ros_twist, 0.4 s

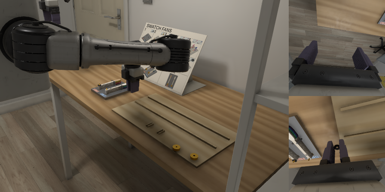R 467 -48 67, 0 0 -100, 0 -100 0, 15. L 331 443 304, 0 0 -100, 0 -100 0, 94. Base. Camera -146 -890 538, 56 70 -44, 78 -63 0

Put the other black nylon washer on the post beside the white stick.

right_twist: {linear: {x: -0.108, y: 0.221, z: -0.001}, angular: {x: 0.02, y: 0.00, z: 0.00}}
right_gripper: {position: 0.014}
left_twist: {linear: {x: 0.000, y: 0.000, z: 0.000}, angular: {x: 0.00, y: 0.00, z: 0.00}}
left_gripper: {position: 0.094}
cmd_vel: {linear: {x: 0.000, y: 0.000}, angular: {z: 0.000}}
